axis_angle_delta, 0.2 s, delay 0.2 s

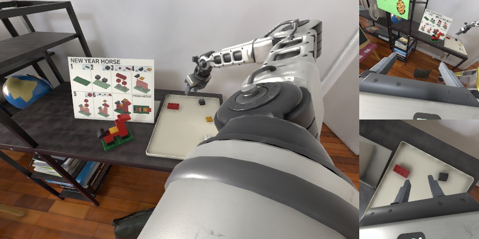R 341 -679 117, 41 -21 -89, -47 -88 -1, 46. L 318 401 276, 53 -78 -34, -82 -57 4, 110. Base. Head -62 43. Camera 79 -73 523, 35 -65 -68, -88 -48 0

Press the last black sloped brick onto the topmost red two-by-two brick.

right position: -3.9 -6.9 -4.6; rotation: -0.05 -0.01 -1.00 19.0
left position: 0.0 0.0 0.0
base: 0.0 0.0 0.0
